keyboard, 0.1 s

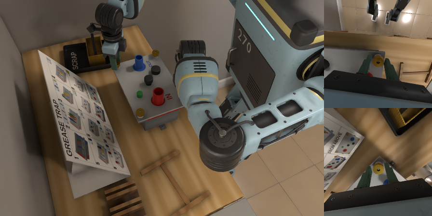R -147 719 728, 0 100 -1, 18 1 98, 37. L 112 721 573, 1 100 0, 28 0 -96, 37. Base. Camera 1705, 4 81 58, 100 -5 0

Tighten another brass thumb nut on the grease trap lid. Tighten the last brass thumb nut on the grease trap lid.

R> s1 q13 L> q13
